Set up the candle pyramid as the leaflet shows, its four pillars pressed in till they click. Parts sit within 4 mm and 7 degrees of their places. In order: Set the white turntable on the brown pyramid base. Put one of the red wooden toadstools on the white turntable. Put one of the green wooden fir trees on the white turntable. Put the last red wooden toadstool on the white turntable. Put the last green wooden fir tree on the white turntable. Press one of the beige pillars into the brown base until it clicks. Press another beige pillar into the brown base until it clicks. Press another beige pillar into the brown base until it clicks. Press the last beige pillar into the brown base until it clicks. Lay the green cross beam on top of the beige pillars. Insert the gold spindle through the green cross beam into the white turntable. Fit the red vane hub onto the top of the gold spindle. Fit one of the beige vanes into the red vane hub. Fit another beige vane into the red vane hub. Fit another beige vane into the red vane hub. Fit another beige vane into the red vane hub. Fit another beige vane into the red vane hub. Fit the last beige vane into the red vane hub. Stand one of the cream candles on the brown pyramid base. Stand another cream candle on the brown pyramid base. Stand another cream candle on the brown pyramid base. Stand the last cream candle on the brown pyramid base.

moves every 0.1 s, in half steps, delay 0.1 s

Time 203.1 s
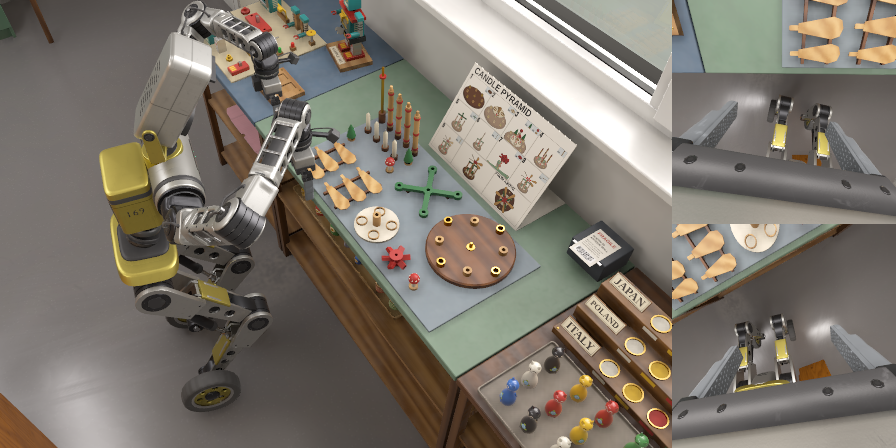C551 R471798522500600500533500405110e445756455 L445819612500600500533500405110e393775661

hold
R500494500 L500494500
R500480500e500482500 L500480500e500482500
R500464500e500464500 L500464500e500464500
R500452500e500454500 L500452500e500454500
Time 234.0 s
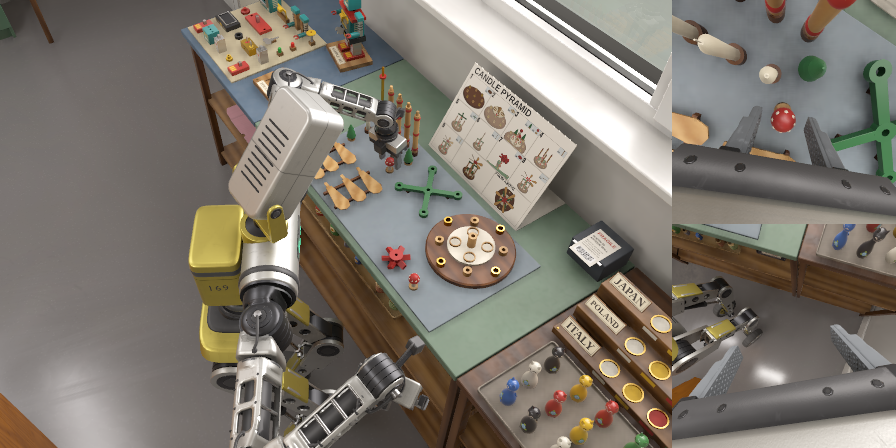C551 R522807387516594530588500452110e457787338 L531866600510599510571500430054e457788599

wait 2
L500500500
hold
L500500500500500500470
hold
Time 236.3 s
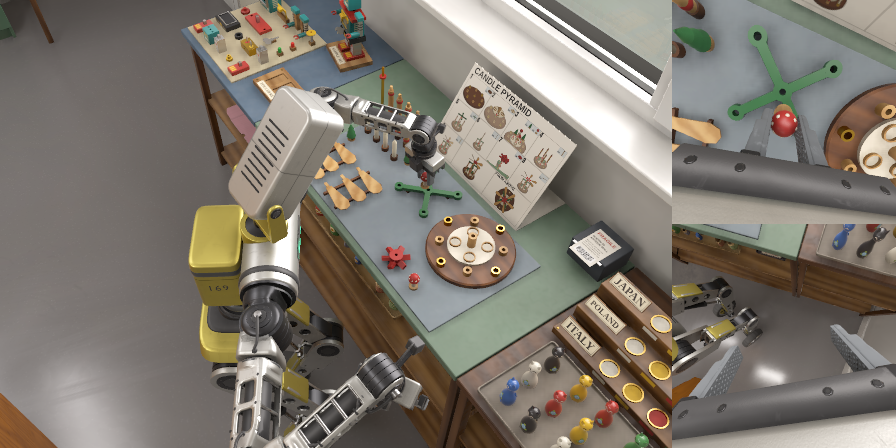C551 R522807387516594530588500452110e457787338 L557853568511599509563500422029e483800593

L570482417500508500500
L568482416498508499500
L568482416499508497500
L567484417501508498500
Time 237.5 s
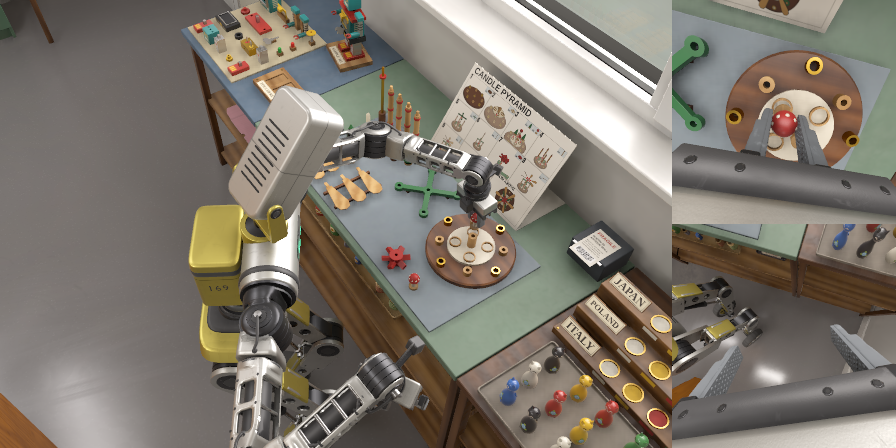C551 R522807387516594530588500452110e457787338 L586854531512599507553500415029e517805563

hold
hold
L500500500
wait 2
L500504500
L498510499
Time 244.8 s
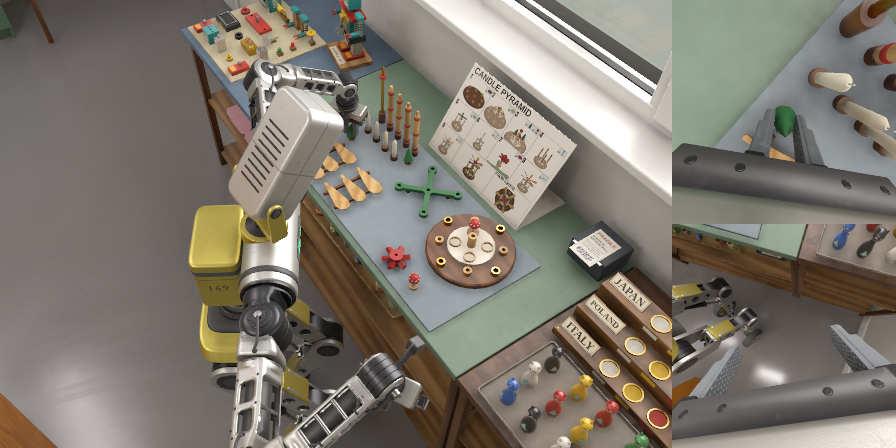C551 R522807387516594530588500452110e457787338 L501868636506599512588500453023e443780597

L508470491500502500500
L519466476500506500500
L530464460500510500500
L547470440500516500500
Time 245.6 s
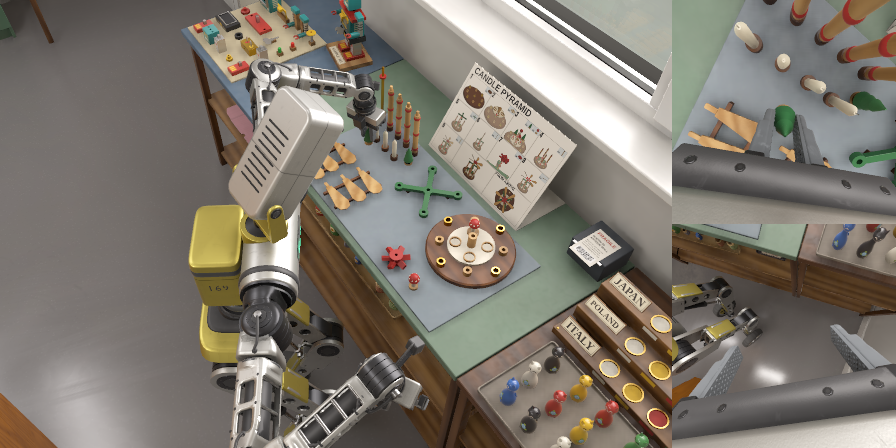C551 R522807387516594530588500452110e457787338 L517856617508599511578500438023e444779597

L569478414500522500500
L570480413499522502500
L570480413498522499500
L569480414498522499500
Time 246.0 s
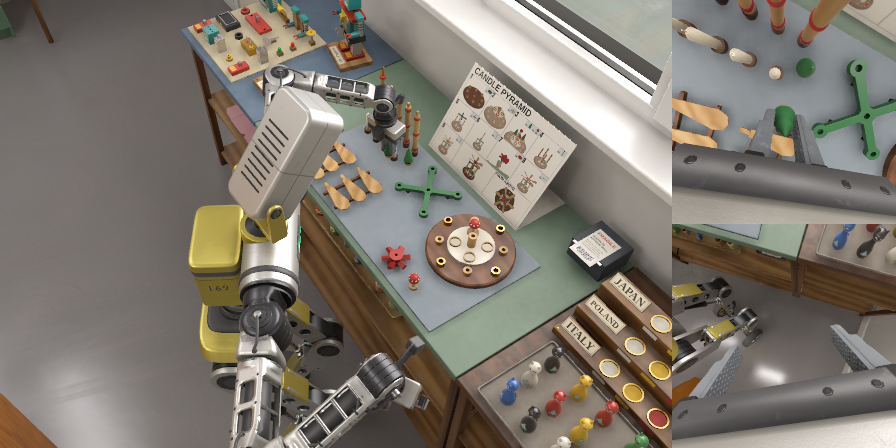C551 R522807387516594530588500452110e457787338 L532851598510599510567501426023e454785599

L569480414500522500500
L569480414500522500500e580534490
L569480414500522500500
L569478414500522500500
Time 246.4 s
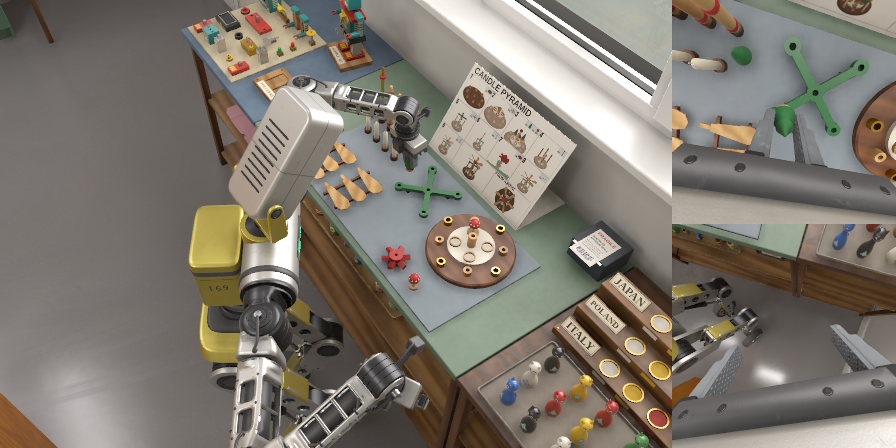C551 R523807387516594530588500452110e457787338 L546847580511599508554500416023e469794597

L569480411500522500500
L568480413498522499500
L569480414498522499500
L569484414500522500500
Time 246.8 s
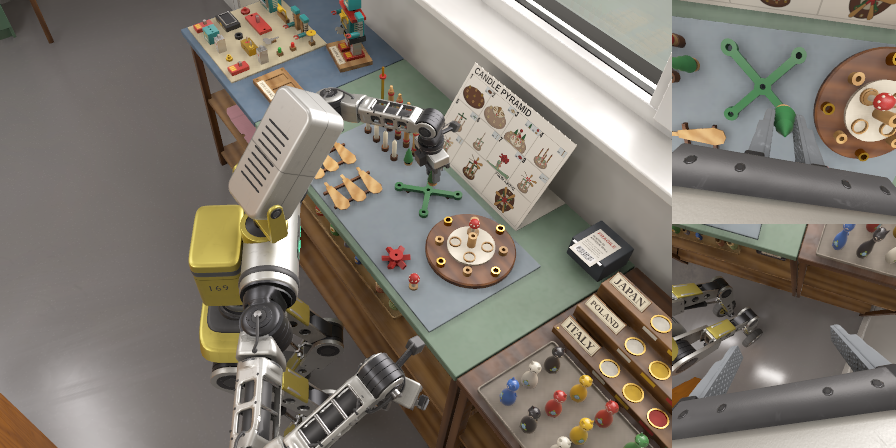C551 R522807387516594530588500452110e457787338 L561842561512599505540500408023e488799591

L569490411500522500500e583502443
L568498413501522498500e575498440
L569504414499522497500
L569512414500522500500
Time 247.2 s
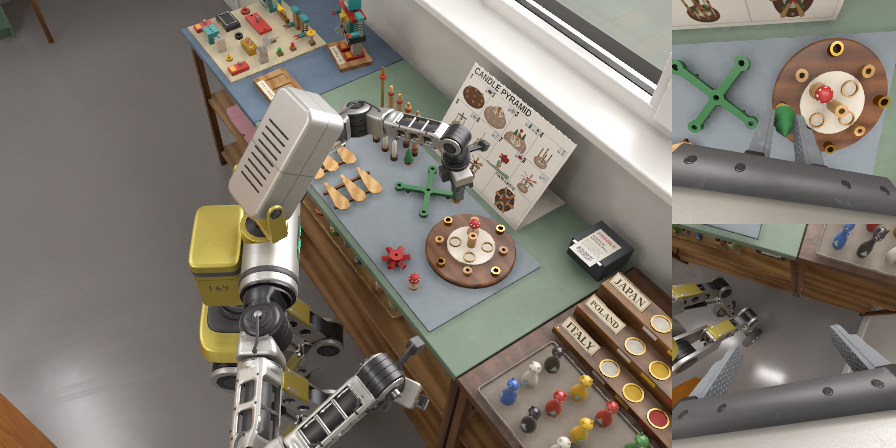C551 R522807387516594530588500452110e457787338 L575841542513599504524500403023e506800578

L566518415500522500500
L562522421501520498500
L555526431499518497500
L540534450498514499500
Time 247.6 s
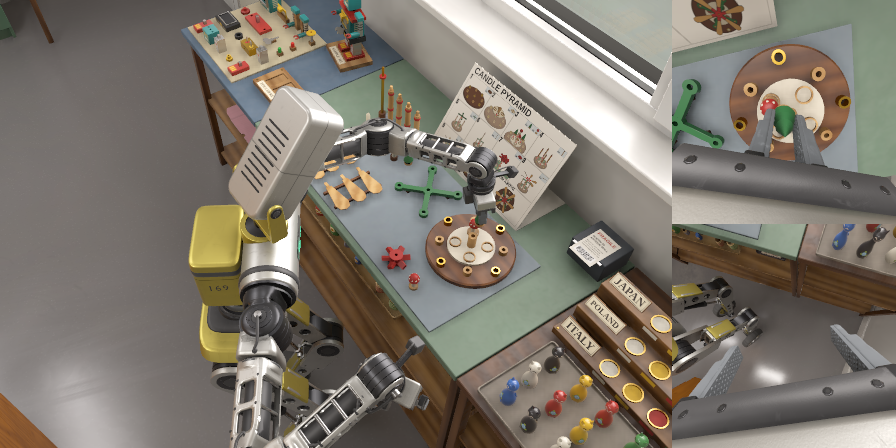C551 R522807387516594530588500452110e457787338 L589845524513599502509501400023e519801561

L527542468498508499500
L513544485500504500500
L505538493
L500530500
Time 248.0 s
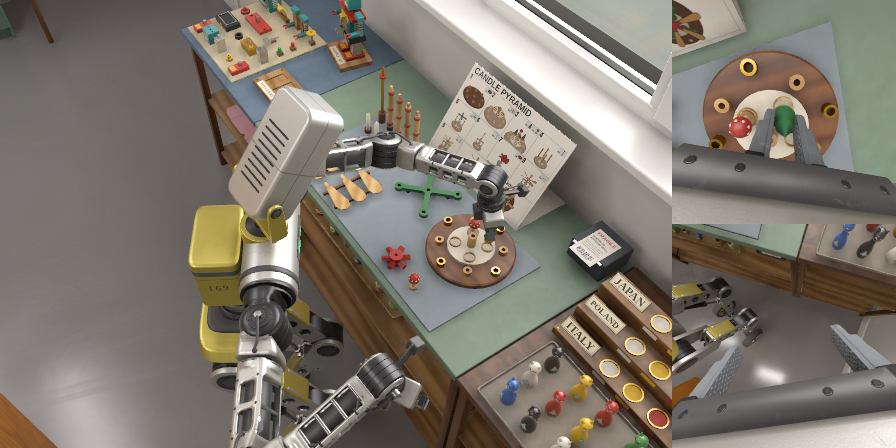C551 R522807387516594530588500452110e457787338 L594853518513599501503500400023e523803552

L499520502
hold
L500502500
hold
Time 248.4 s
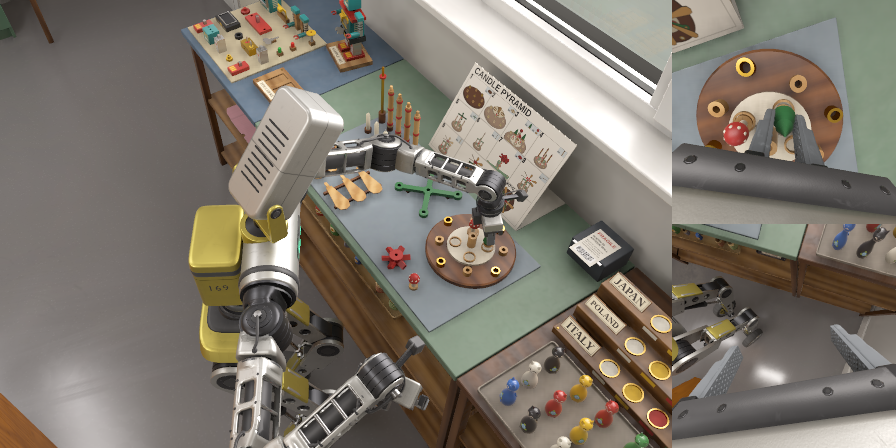C551 R522807387516594530588500452110e457787338 L594857518513599501503500400023e523806551

hold
L500502500
L500508500
L500512500
L500512500
L500510500
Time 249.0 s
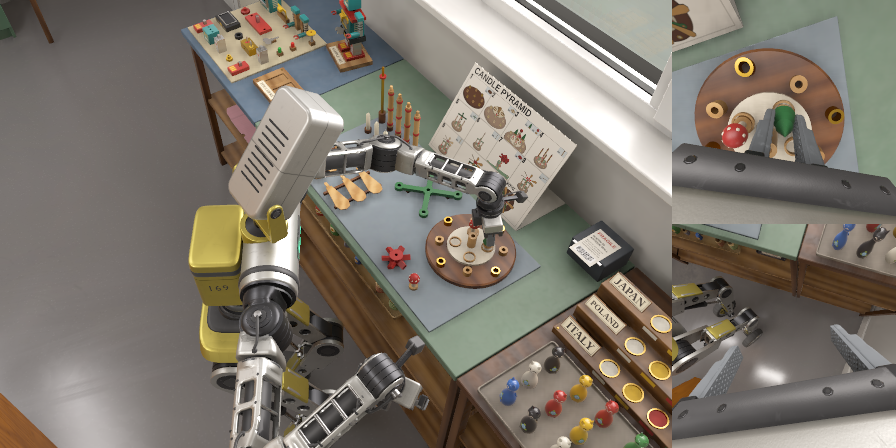C551 R522807387516594530588500452110e457787338 L594858518513599501503500400023e523806551

L500510500
L500510500
hold
hold
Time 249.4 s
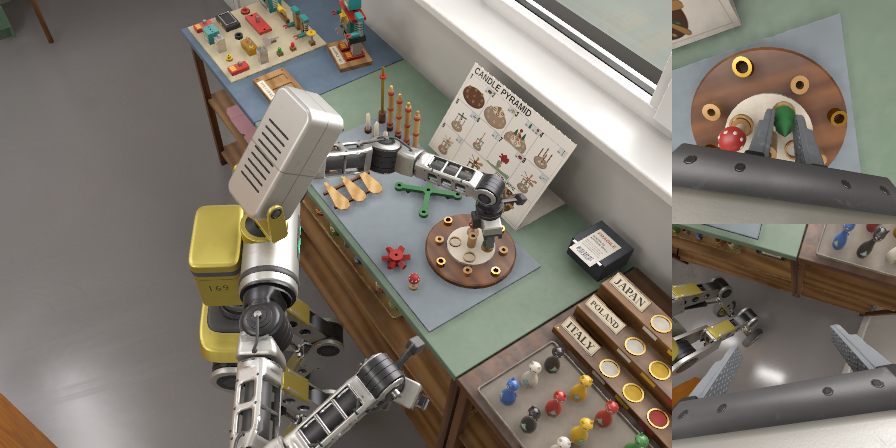C551 R522807387516594530588500452110e457787338 L594860518513599501503500400023e523807551

hold
L500500500500500500514
hold
hold
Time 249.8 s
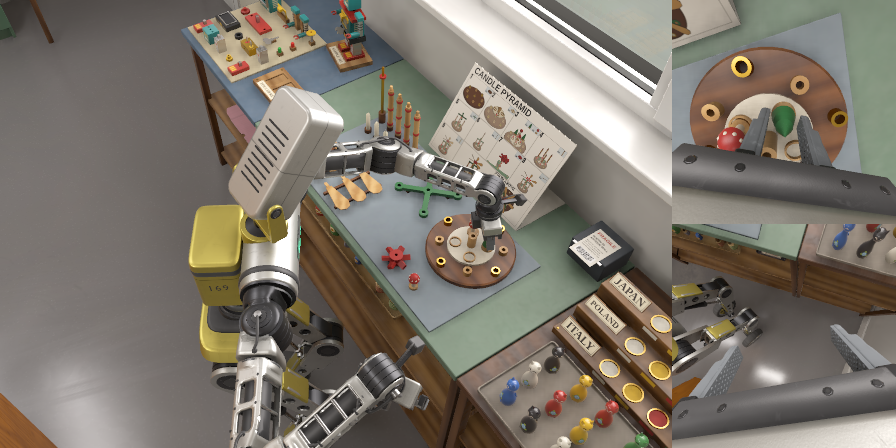C551 R522807387516594530588500452110e457787338 L594861518513599501503500400037e523807551

hold
L500496500
L500490500
L500476500
L500462500e503476507
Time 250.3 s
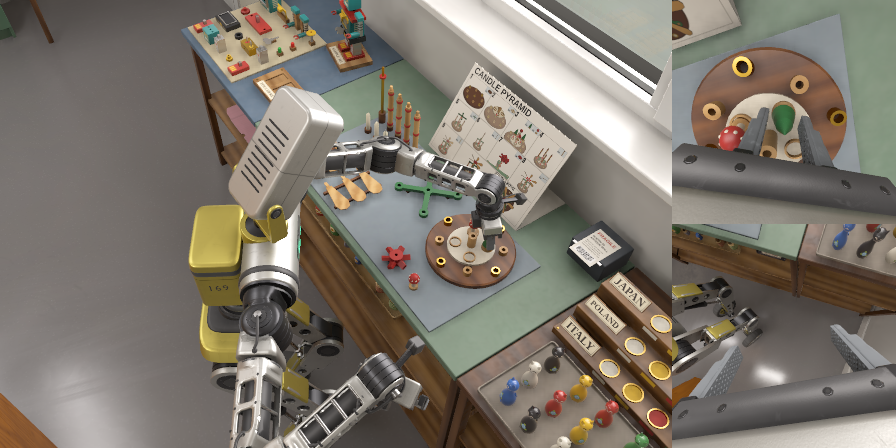C551 R522807387516594530588500452110e457787338 L594859518513599501503500400037e523807551

L497450498
L487448494
L475454487500502500500
L457468478500506500500
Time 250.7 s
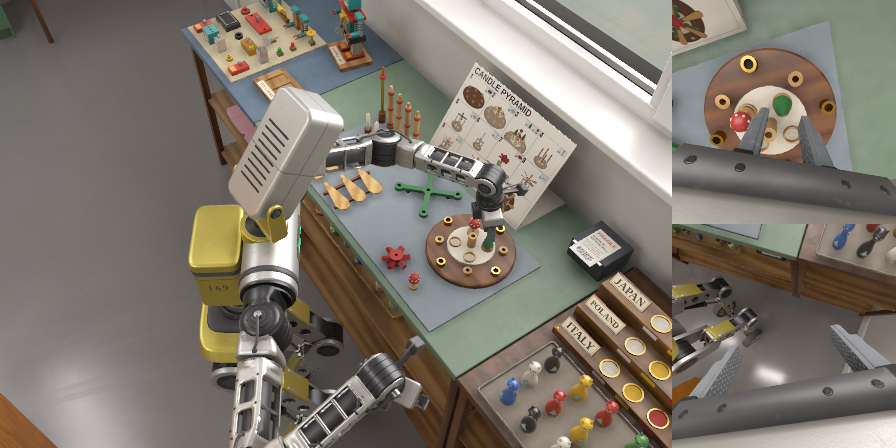C551 R522807387516594530588500452110e457787338 L592849517513599501503500400037e523802553

L437486468500506500500
L421504460500508500500
L412514456500508500500
L408518453499508502500
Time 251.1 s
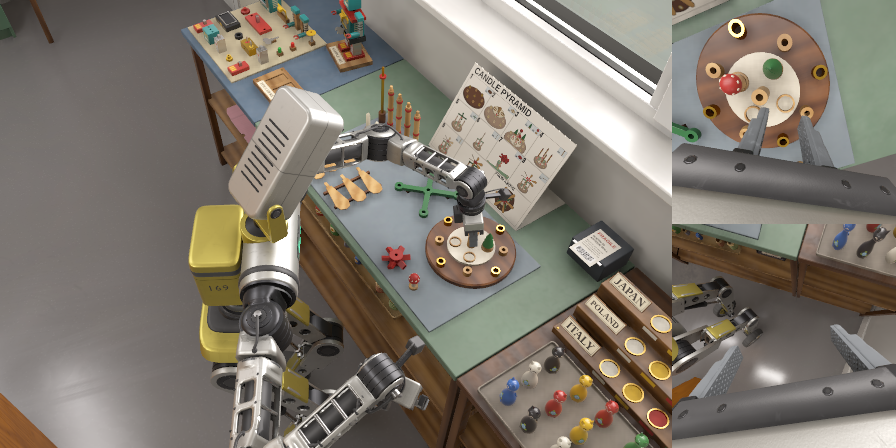C551 R522807387516594530588500452110e457787338 L578847510514599500497501400037e520804559

L408518451499510502500e486516517
L408516451499510502500
L408518453499508502500
L416522456500508500500
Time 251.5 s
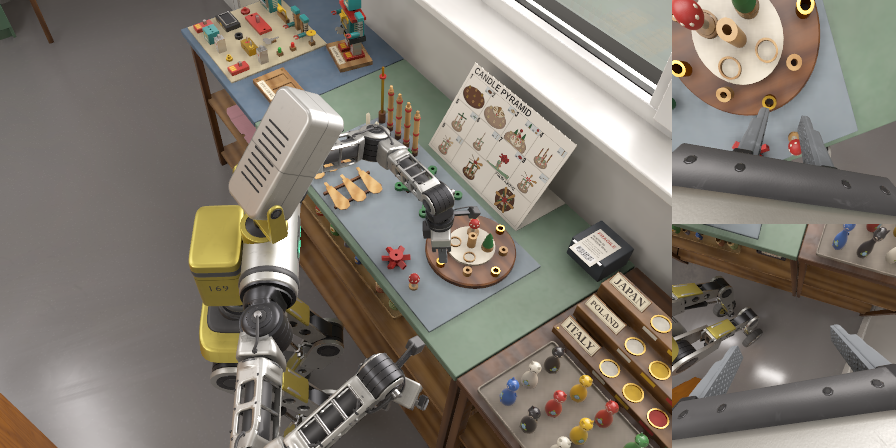C551 R522807387516594530588500452110e457787338 L558850500514599499491500400037e517808563

L427526461500508500500
L443526470499506502500
L462524481
L481522489
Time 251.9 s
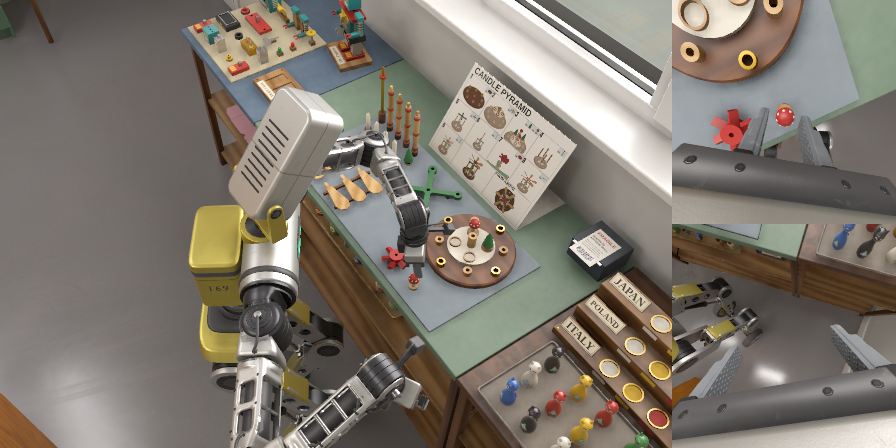C551 R522807387516594530588500452110e457787338 L544855493514599498486500401037e515812562

L493516495500502500500
hold
hold
hold
L500512500500500500517
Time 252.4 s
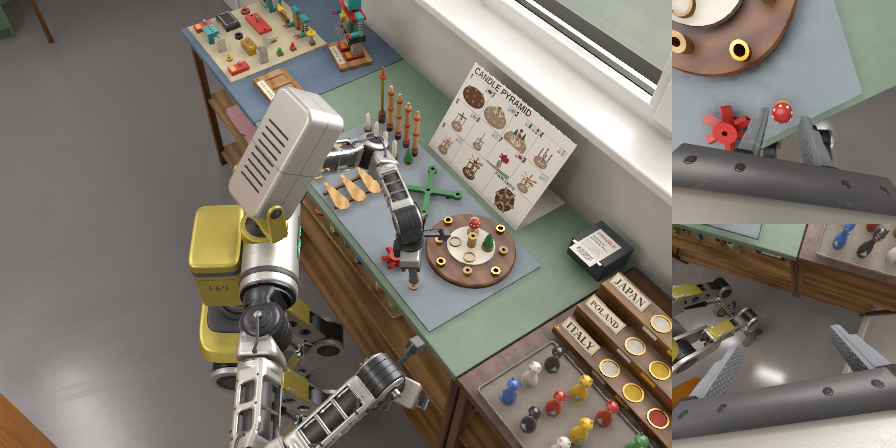C551 R522807387516594530588500452110e457787338 L542858492514599498485500401037e515814562

L499526502
L499540502
L499542502
L499534502
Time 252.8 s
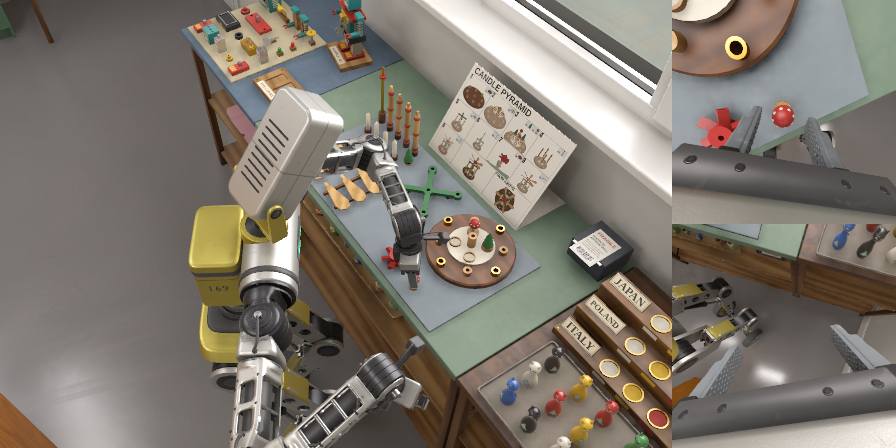C551 R522807387516594530588500452110e457787338 L542863492514599498485500401054e514817562

L500520500
L500510500
hold
hold
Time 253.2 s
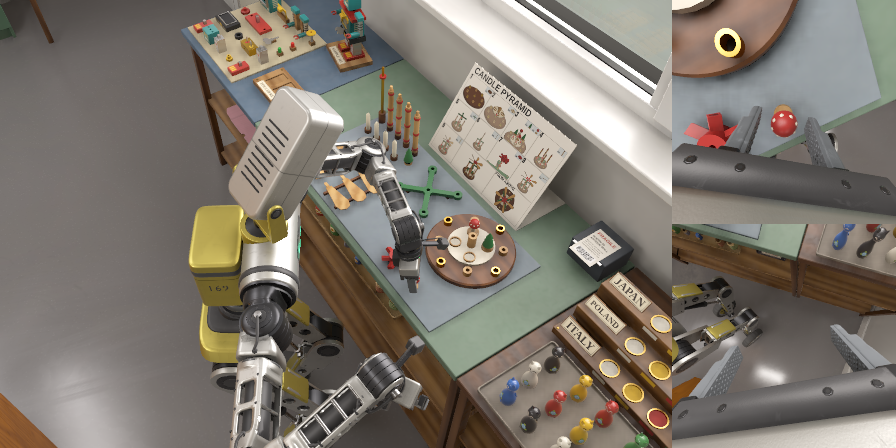C551 R522807387516594530588500452110e457787338 L542868492514599498485500401054e513819562

hold
L500500500500498500470
hold
hold
